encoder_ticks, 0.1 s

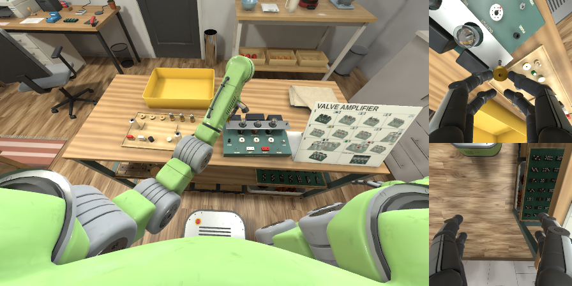R joints 71 -14 81 49 114 155 41, 217 -594 868, 0 0 -100, 100 3 0, 126, tips 18 -74 147, 18 74 147, -18 74 147, -18 -74 147. L joints -29 27 49 45 94 165 85, 571 -31 939, 11 13 -99, -73 69 1, 23, tips 18 19 147, 18 -20 147, -18 -14 145, -18 14 145. Torso joints 631. Base. Camera 101 0 1462, 52 2 -86, 4 -100 0
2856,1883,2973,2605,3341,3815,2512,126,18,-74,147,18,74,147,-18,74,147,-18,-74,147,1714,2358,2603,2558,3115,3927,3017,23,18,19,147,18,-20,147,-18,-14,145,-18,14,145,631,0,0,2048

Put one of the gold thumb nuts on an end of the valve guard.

2856,1883,2973,2605,3341,3815,2512,126,18,-74,147,18,74,147,-18,74,147,-18,-74,147,1700,2354,2618,2541,3104,3927,3082,8,18,12,144,18,-10,144,-18,-10,144,-18,11,144,631,0,0,2048
